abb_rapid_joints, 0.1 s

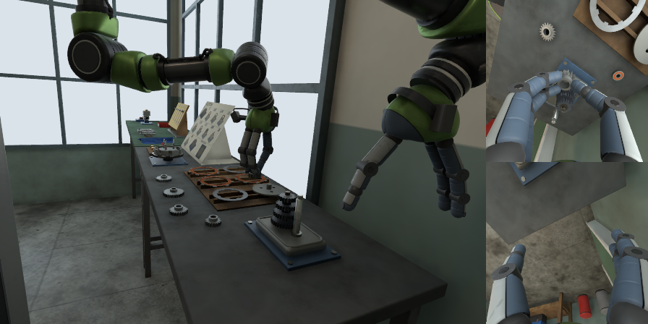R joints -8 49 27 6 -116 8, 636 -135 189, 0 0 -100, 100 0 0, 126, tips 0 -75 146, 12 74 147, -12 74 147. L joints -14 -2 100 -31 -81 -116, 471 171 149, -6 -7 -100, 65 76 -9, 13, tips 0 14 143, 12 -16 146, -12 -16 146. Torso joints 808. Base. Camera 387 -473 319, 8 97 -24, 100 -7 6
T_ROB_R: MoveAbsJ [-7.8,48.9,27.0,5.5,-115.6,8.4], vmax, fine, tool0;
T_ROB_R: g_MoveTo 126.1;
T_ROB_R: Set_thumb [0.0,-74.8,145.6];
T_ROB_R: Set_index [11.5,73.6,146.7];
T_ROB_R: Set_middle [-11.5,73.6,146.7];
T_ROB_L: MoveAbsJ [-13.8,-2.4,99.5,-30.8,-81.0,-116.2], vmax, fine, tool0;
T_ROB_L: g_MoveTo 13.1;
T_ROB_L: Set_thumb [0.0,14.1,143.3];
T_ROB_L: Set_index [11.5,-16.0,146.1];
T_ROB_L: Set_middle [-11.5,-16.2,146.5];
Set_torso [808.3];
Set_base [0.0,0.0,0.0];

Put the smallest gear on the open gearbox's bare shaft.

T_ROB_L: MoveAbsJ [-19.2,6.8,92.4,-32.5,-86.8,-110.9], vmax, fine, tool0;
T_ROB_L: g_MoveTo 0.0;
T_ROB_L: Set_thumb [0.0,3.7,139.1];
T_ROB_L: Set_index [11.5,-5.6,142.2];
T_ROB_L: Set_middle [-11.5,-5.5,142.2];
Set_base [0.1,0.0,0.0];
